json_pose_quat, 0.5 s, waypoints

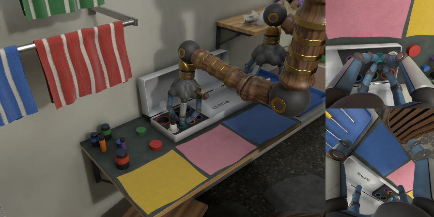R 402 -65 950, 0 0 -100, 0 100 0, 195, tips 0 -110 179, 109 0 179, 0 109 179, -109 0 179. L 555 246 846, 0 13 -99, -70 70 9, 19, tips 0 20 178, 20 0 178, 0 -19 179, -19 0 179. Base. Camera -261 929 1541, 70 -50 -52, -60 -80 -5
{"right": {"position": [0.402, -0.065, 0.950], "rotation": [0.001, 0.000, -1.000, 0.000], "gripper": 0.195, "thumb": [0.000, -0.110, 0.179], "index": [0.109, 0.000, 0.179], "middle": [0.000, 0.109, 0.179], "ring": [-0.109, 0.000, 0.179]}, "left": {"position": [0.555, 0.246, 0.846], "rotation": [0.024, -0.380, 0.923, 0.059], "gripper": 0.019, "thumb": [0.000, 0.020, 0.178], "index": [0.020, 0.000, 0.178], "middle": [0.000, -0.019, 0.179], "ring": [-0.019, 0.000, 0.179]}, "base": [0.000, 0.000, 0.000]}

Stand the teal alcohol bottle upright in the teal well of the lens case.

{"right": {"position": [0.401, -0.065, 0.950], "rotation": [0.000, 0.000, -1.000, 0.000]}, "left": {"position": [0.556, 0.246, 0.838], "rotation": [0.026, -0.380, 0.923, 0.056], "gripper": 0.005, "thumb": [0.000, 0.010, 0.174], "index": [0.006, 0.000, 0.171], "middle": [0.000, -0.004, 0.171], "ring": [-0.005, 0.000, 0.171]}}
